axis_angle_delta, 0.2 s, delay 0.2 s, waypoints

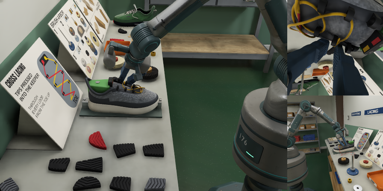R 586 -284 949, 17 -49 -85, 93 -22 31, 15. Base. Camera 849 650 1502, -29 -79 -54, -94 34 2

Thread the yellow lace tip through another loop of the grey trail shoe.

position: -0.1 0.3 0.2; rotation: 0.99 0.09 -0.13 0.4; gripper: 0.6
base: 0.0 0.0 0.0
